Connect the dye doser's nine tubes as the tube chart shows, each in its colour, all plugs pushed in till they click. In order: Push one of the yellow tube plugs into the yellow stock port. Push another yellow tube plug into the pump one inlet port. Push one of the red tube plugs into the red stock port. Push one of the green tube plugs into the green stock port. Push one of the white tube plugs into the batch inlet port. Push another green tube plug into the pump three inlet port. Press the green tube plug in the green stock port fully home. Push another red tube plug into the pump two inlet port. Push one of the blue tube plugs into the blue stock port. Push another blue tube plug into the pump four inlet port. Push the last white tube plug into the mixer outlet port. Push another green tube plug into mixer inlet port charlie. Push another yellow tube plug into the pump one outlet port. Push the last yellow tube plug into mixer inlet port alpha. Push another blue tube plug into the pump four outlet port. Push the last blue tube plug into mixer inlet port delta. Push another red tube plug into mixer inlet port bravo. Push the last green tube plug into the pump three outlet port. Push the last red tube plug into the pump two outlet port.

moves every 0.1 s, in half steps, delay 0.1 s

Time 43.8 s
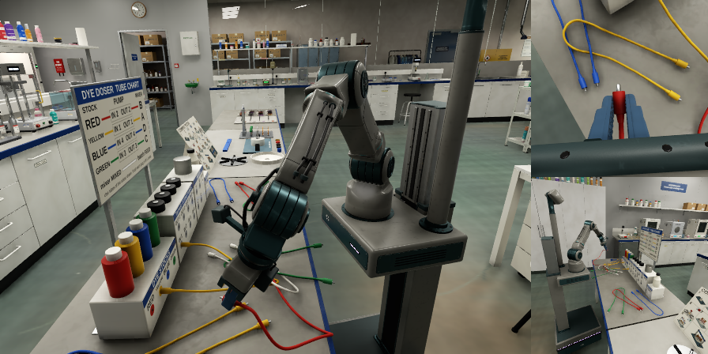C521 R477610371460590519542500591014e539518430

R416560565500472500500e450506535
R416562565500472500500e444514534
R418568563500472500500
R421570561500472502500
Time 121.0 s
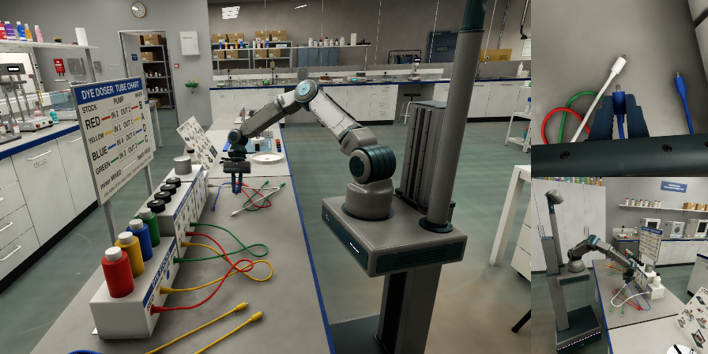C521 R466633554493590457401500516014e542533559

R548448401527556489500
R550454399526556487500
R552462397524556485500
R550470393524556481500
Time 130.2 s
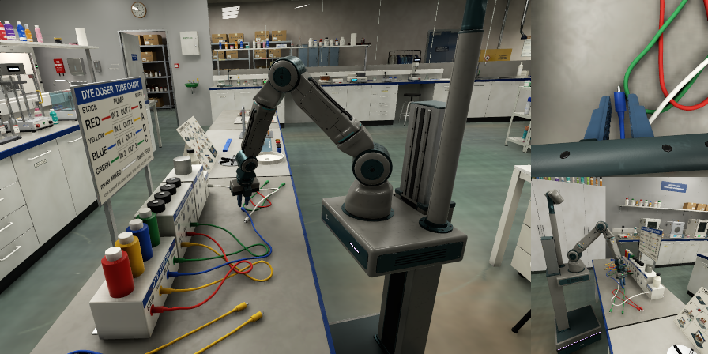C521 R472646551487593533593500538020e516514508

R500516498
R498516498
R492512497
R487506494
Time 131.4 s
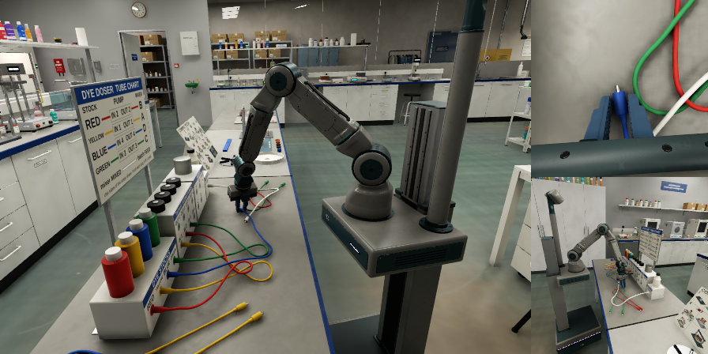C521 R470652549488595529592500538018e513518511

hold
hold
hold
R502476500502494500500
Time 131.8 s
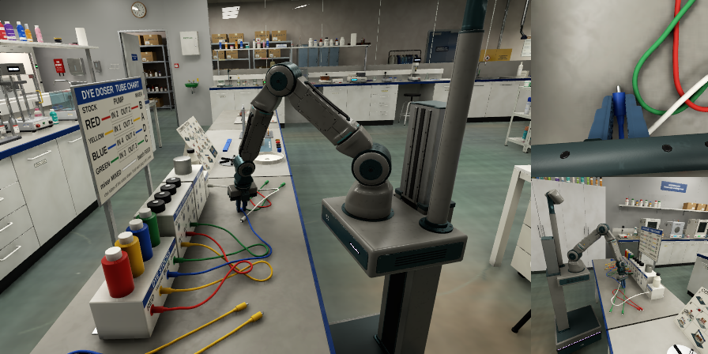C521 R470652549488595529592500538014e513518512

R504450498502484500500e541464509
R509420495504468502500e571442514
R511410493506456503500
R502420486506456503500
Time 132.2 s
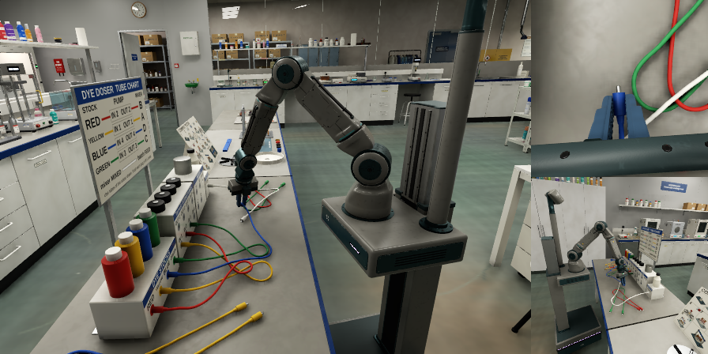C521 R470643549484594529587500548014e521512512

R489444477504462502500
R466468462502462502500
R448484448504456504500
R431496434503446506500
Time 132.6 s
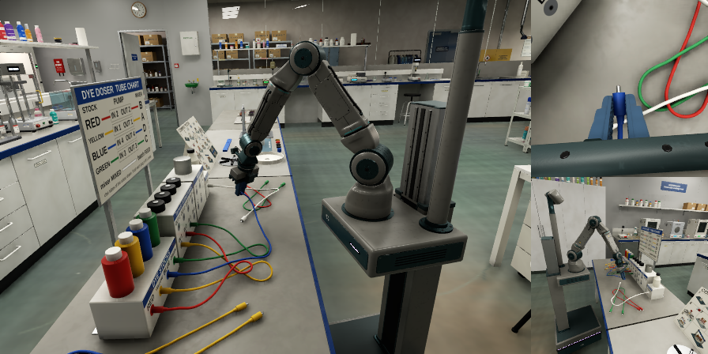C521 R468630544474593525570500572014e532504513

R422506425503440506500
R420516426503440506500
R422528429503440508500
R429544436501442508500
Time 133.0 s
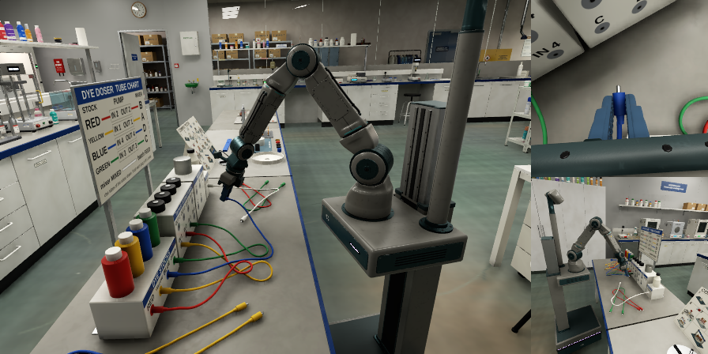C521 R453631530462591515537500593014e528507514

R438554447499448508500
R450544466500464504500
R462526482500482502500
R479508494
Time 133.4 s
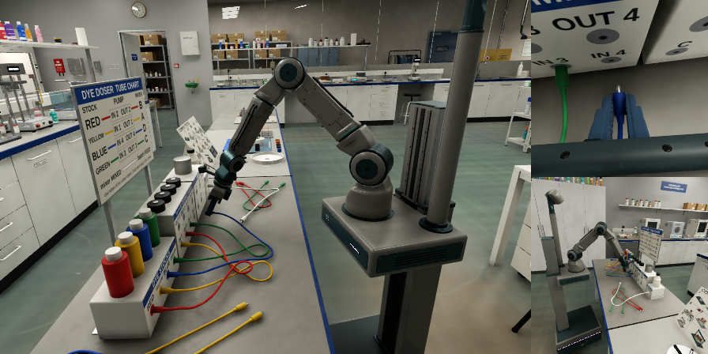C521 R440640519455589501502500600014e519517521

hold
hold
hold
hold
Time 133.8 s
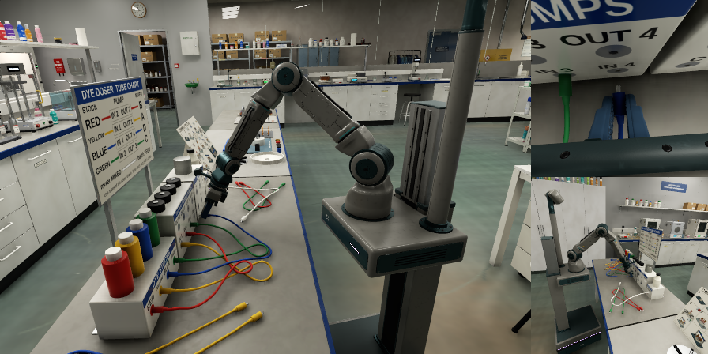C521 R437641519455589500500500600014e518519522

hold
R490502501500500504500
R480502502499498508500
R474502501
R478500501
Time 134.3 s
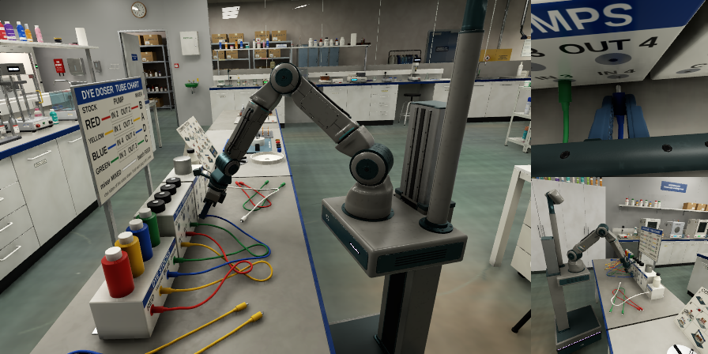C521 R435642519452588499499500600014e516520521

R482500502e496514516
R480498500e496512516
R476498501e496514516
R472498501e494516513
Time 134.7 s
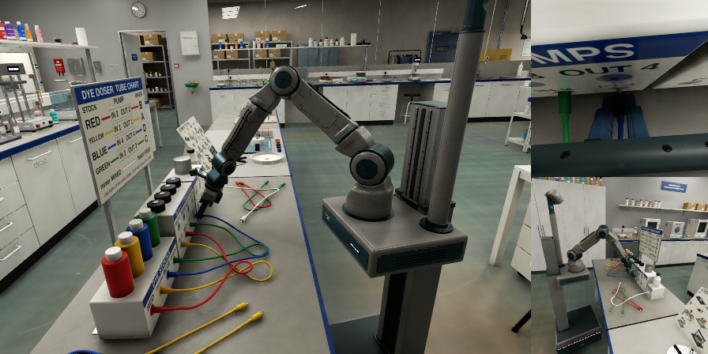C521 R432642519453588499499500600014e516522524

R474500501e493512507
Re494504499
R492500501502500504500
R502498500
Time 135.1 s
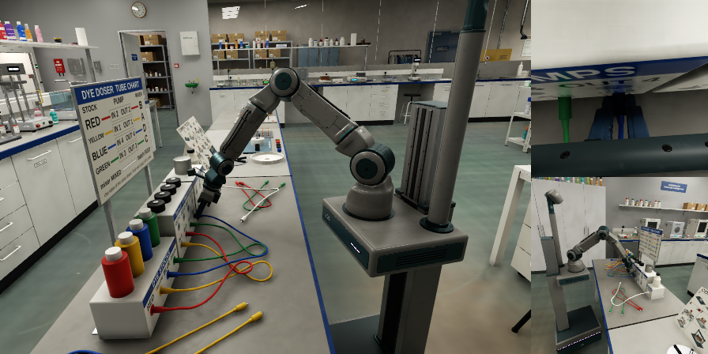C521 R430642519453588499499501600014e515524526

R504498500
R504498500
R504498500
hold
R504498500500500500514
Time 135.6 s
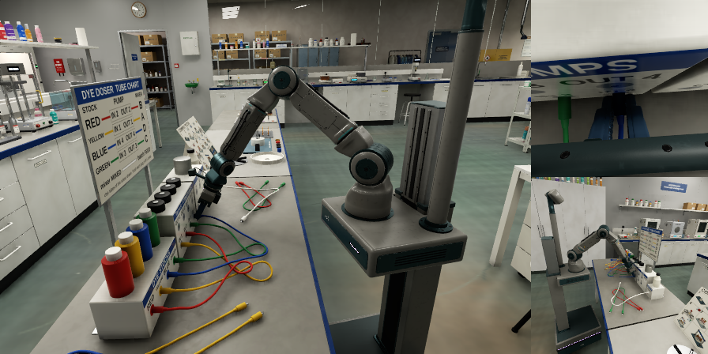C521 R430642519452588500499500600014e515522522

hold
hold
hold
R500498500
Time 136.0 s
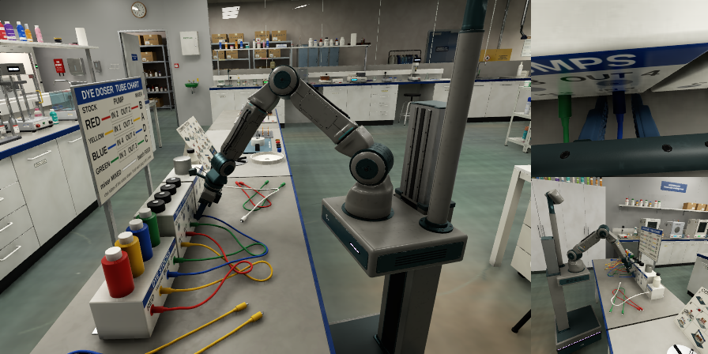C521 R431642519452588500499500600028e515522522

R502480500e518494520
R508464499500498498500
R518464500501492490503
R528476499502484478500
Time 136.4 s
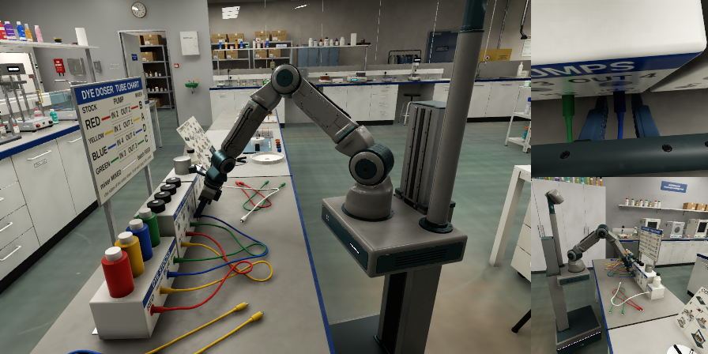C521 R431638519452588500499500600028e518521526

R540490501504472464500
R550498500505462454500
R561502499510456451500
R564500499513454455500
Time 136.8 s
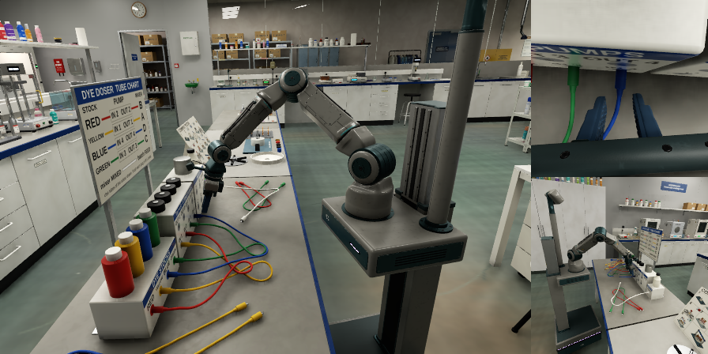C521 R439635519473596496481499598031e524526540

R570496502514448463500e499510508
R576492509513444471500e513498512
R579492517508440487500e539486525
R578494519498438502500
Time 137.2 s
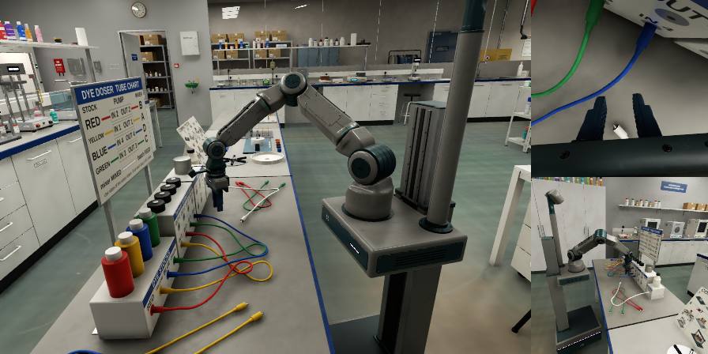C521 R453634519500600500448500585031e524529543

R576502523484442514500
R568512526471446521500
R554522524463452522500
R544530521459456522500e600596608
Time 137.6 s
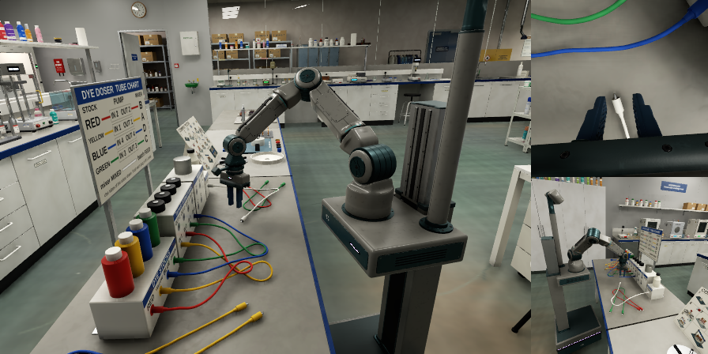C521 R468634524493599490418500557031e541527554

R532532516460462518500
R525532513464470514500
R515524506477480509500
R508518501489490505500
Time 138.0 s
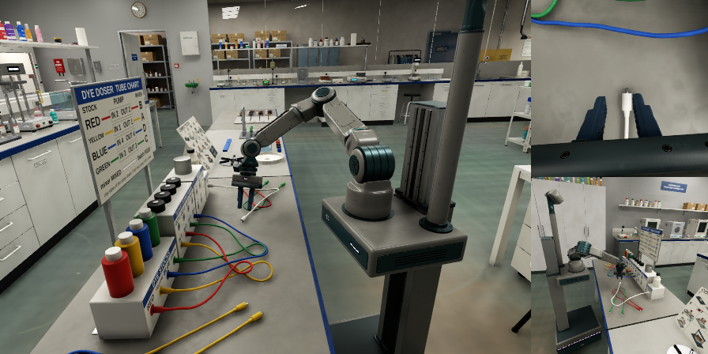C521 R475640527487591462406500533031e558547573

hold
hold
hold
hold
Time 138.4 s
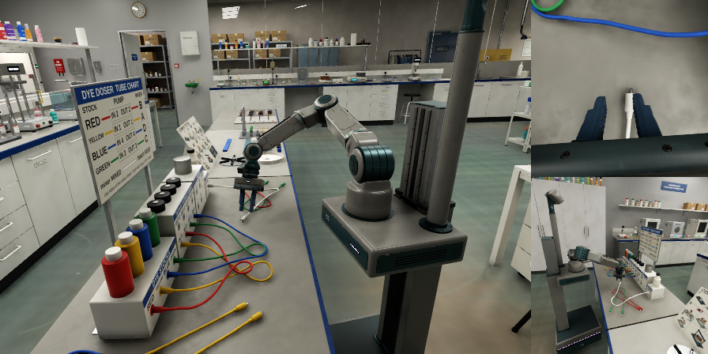C521 R476642527487589457404500529031e561552575

R494510503502506498500
R485520508506514497500
R483530510508520497500
R485534508508522497500
R494536503506516497500
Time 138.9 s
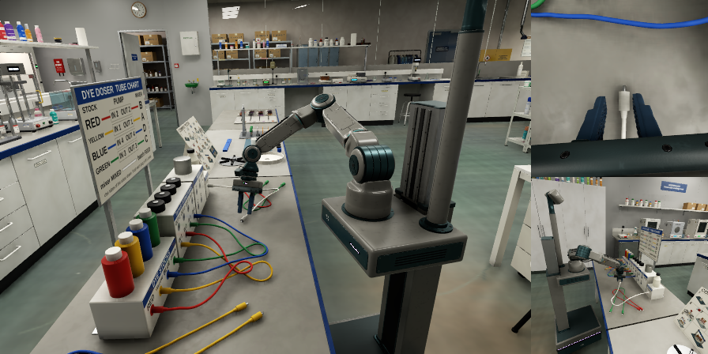C521 R474646529485591461407500536031e557551574

R496532502
R500520500
hold
hold
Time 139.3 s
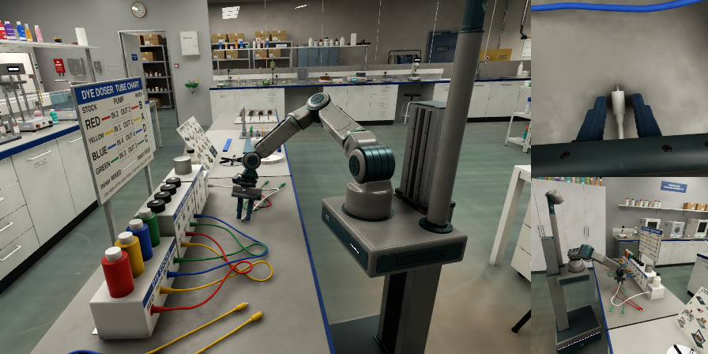C521 R473652529484592465410501543031e553551573

R500498500500500500469
hold
R500500500
hold
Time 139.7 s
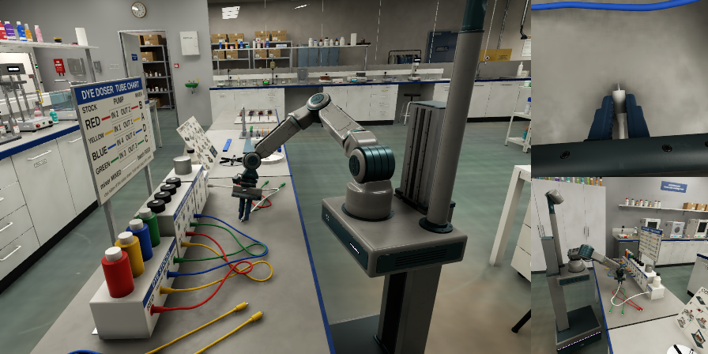C521 R473652529484592465410501543014e554551573

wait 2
R498482502500502500500
R495464507500508502500e516482498
R489444523500524502500e527466495
R481434540498540502500
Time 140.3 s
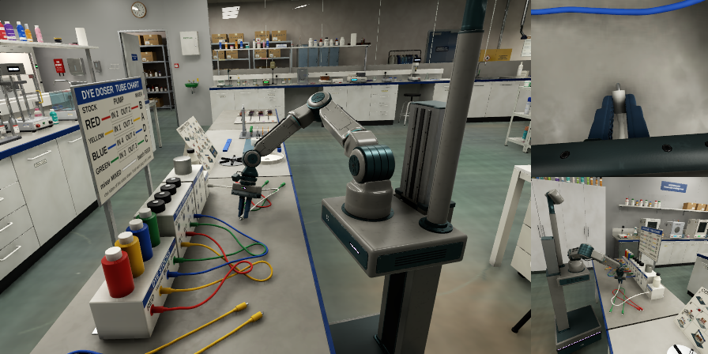C521 R473648530483592465411500545014e555549572

R463430560498554502500
R449434575498560502500
R436442583498564504500
R430454587498564504500
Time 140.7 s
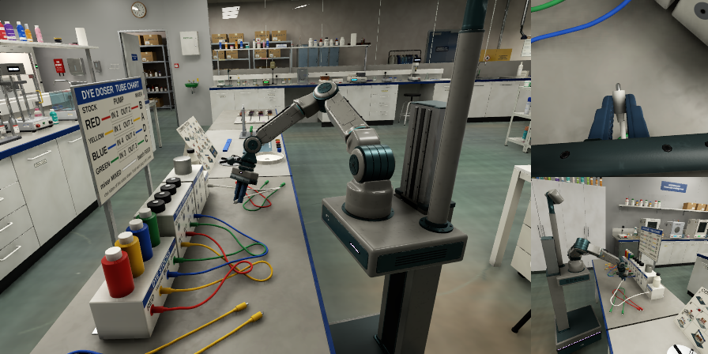C521 R466635541471591472431500572014e559539569

R426466586497566506500e467474474
R424474588499566506500e457480473
R422478588500564504500
R424482580500558504500
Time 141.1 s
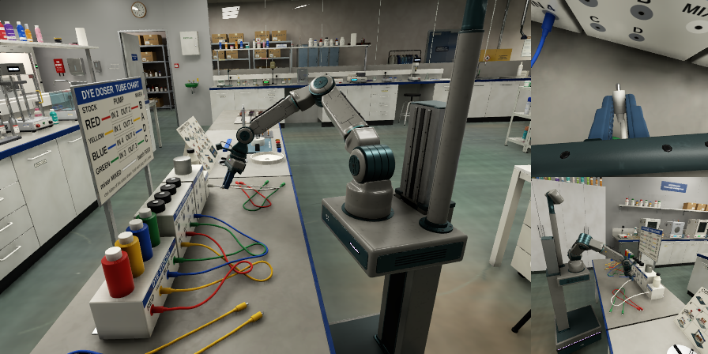C521 R452628559458590487470501596014e554533564

R435490555502540504500
R452496529502520502500
R475500509
R492502503
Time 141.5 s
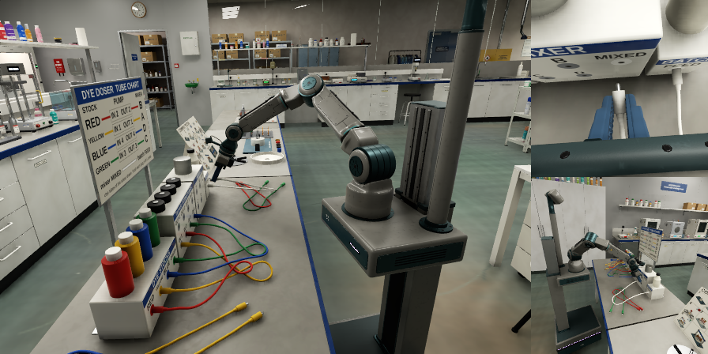C521 R439625571455589499499501600014e543533559

hold
hold
hold
R490500501
